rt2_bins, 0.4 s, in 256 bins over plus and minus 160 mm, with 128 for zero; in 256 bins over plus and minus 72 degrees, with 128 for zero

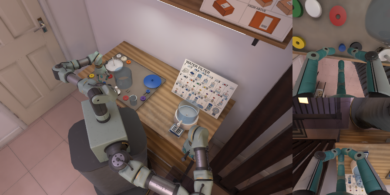R 403 -249 238, 0 0 -100, 0 100 0, 1, tips 0 -10 147, 7 4 147, -7 4 147. L 78 623 71, 0 0 -100, 94 -35 0, 37, tips 0 27 146, 23 -13 147, -23 -13 147. Base. Camera 68 -513 1268, 19 56 -81, 94 -35 -2

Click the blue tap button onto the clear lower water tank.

0 128 128 128 128 128 128 255 128 131 127 124 126 126 131 126 126 128 126 106 128 127 128 189 128 128 128 128 128 128 128 128 128 128 128 128
